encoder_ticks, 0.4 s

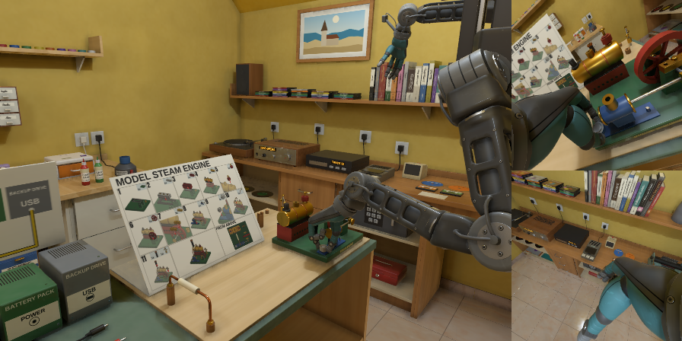R joints 2 135 11 105 -66 77 -61, 492 -417 559, 36 33 -87, 4 -94 -34, 96, tips 15 -12 123, 21 106 124, 4 106 125, -13 107 122. L joints -30 26 -8 131 -2 -65 36, 353 258 49, -1 0 -100, -99 -16 1, 10, tips 13 -28 124, 18 -62 125, 7 -45 70, -10 -42 62. Torso joints 595. Base. Camera -122 1103 503, 64 -73 -24, -75 -66 1
2066,3587,2178,3237,1296,2930,1356,96,15,-12,123,21,106,124,4,106,125,-13,107,122,1708,2345,1952,3542,2021,1310,2453,10,13,-28,124,18,-62,125,7,-45,70,-10,-42,62,595,0,0,2048

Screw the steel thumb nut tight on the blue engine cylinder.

2065,3588,2178,3237,1296,2930,1357,96,15,-12,123,21,106,124,4,106,125,-13,107,122,1708,2346,1953,3540,2022,1311,2452,0,10,-47,121,22,-46,121,7,-45,70,-10,-42,62,595,0,0,2048
